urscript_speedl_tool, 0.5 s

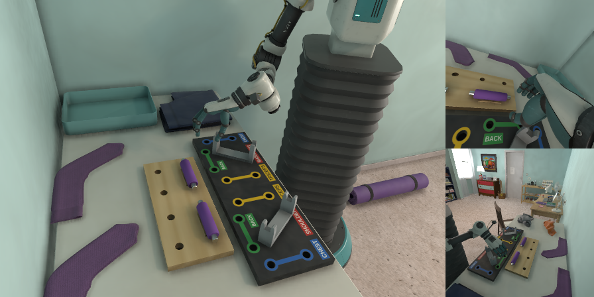R -7 573 861, -25 93 -26, -97 -25 4, 48, tips 15 15 125, 21 79 126, 4 79 125, -13 80 122, -27 81 109. Base. Camera 706, 4 59 81, 100 -7 0

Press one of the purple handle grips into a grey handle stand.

speedl(in_tool([0.120, 0.053, 0.076, -0.02, -0.65, -0.61]), a=5)
rq_move(126)
set_thumb([0.000, 0.000, 0.000])
set_index([0.000, 0.000, 0.000])
set_middle([0.000, 0.000, 0.000])
set_ring([0.000, 0.000, 0.000])
set_little([0.000, 0.000, 0.000])
set_base([0.000, 0.000, 0.000])
